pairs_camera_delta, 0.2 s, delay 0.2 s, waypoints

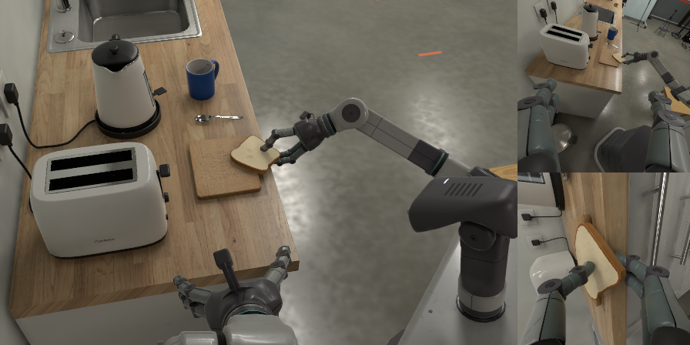R 30 -53 1462, -88 41 26, 46 57 68, 24, tips 0 -21 146, 12 20 147, -12 20 147. L -35 138 773, -15 -22 96, 94 -32 8, 126, tips 0 75 145, 12 -74 147, -12 -74 147. Camera 1029, 0 -69 -72

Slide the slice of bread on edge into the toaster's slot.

R: position x=+4 y=-4 z=-7 rotation rx=+0.1 ry=+1.3 rz=+0.3 grip=-20 thumb thumb_x=+0 thumb_y=+12 thumb_z=-3 index index_x=+0 index_y=-10 index_z=-2 middle middle_x=+0 middle_y=-10 middle_z=-2 | L: position x=+0 y=+0 z=+0 rotation rx=+0.0 ry=+0.0 rz=+0.0
